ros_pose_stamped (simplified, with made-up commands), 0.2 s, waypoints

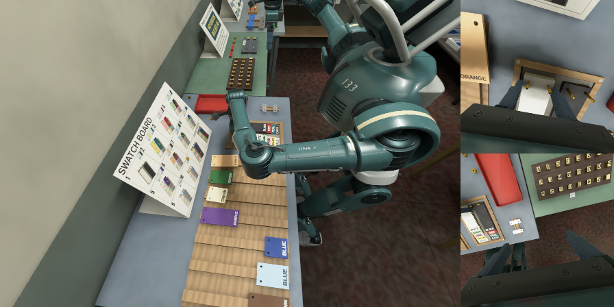R 333 -377 1088, 0 0 -100, -1 -100 0, 110. L 443 -33 828, -1 0 -100, -1 -100 0, 57. Base. Camera 361 584 1515, 12 -60 -79, -99 -13 -5
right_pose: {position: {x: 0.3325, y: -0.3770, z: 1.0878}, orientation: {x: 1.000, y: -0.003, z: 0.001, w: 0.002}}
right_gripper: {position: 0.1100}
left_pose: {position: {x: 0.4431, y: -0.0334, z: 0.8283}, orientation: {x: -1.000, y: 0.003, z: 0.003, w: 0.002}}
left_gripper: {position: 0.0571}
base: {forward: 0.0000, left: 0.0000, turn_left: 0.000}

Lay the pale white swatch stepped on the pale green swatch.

right_pose: {position: {x: 0.3327, y: -0.3772, z: 1.0876}, orientation: {x: 1.000, y: -0.003, z: 0.001, w: 0.002}}
left_pose: {position: {x: 0.4430, y: -0.0334, z: 0.8274}, orientation: {x: -1.000, y: 0.003, z: 0.003, w: 0.003}}
left_gripper: {position: 0.0671}
base: {forward: -0.0001, left: 0.0000, turn_left: 0.000}
